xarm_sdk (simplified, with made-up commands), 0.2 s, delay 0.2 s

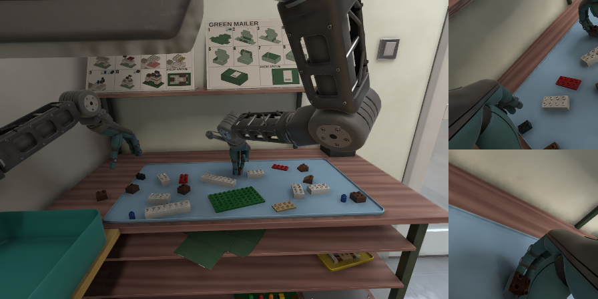R 535 -263 34, 0 0 -100, 91 -42 0, 27, tips 15 25 124, 24 67 125, 7 67 125, -10 40 61. L 456 117 127, 0 0 -100, -91 42 1, 96, tips 15 12 123, 21 -106 124, 4 -106 125, -13 -107 122. Base. Camera -257 -168 399, 94 -5 -34, -7 -100 -3
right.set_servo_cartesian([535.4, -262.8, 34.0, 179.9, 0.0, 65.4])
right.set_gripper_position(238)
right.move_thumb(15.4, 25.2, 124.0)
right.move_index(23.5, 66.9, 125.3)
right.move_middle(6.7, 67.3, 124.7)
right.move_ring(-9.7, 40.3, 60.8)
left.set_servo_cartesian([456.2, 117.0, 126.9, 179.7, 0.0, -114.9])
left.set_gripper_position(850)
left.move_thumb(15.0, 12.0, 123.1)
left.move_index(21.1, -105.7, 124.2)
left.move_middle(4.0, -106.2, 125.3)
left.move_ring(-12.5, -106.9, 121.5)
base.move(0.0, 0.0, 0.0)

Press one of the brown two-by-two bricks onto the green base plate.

right.set_servo_cartesian([491.4, -269.2, 70.0, 179.9, -0.1, 51.7])
right.set_gripper_position(108)
right.move_thumb(16.3, 38.6, 120.7)
right.move_index(22.5, 59.1, 123.3)
right.move_middle(5.6, 60.6, 123.1)
right.move_ring(-9.7, 41.3, 56.9)
left.set_servo_cartesian([456.2, 116.9, 126.9, 179.7, 0.0, -114.9])
base.move(-0.1, 0.0, 0.0)
